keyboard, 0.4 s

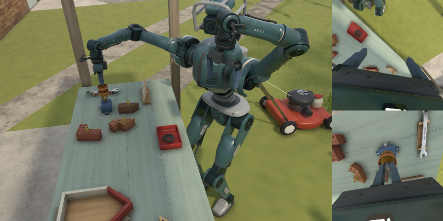R -389 732 1344, 0 100 0, -14 0 99, 16. L 184 485 878, 0 100 0, 63 0 -77, 110. Base. Camera 919, -2 57 82, 100 4 0

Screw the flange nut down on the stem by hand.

R> e46 x5
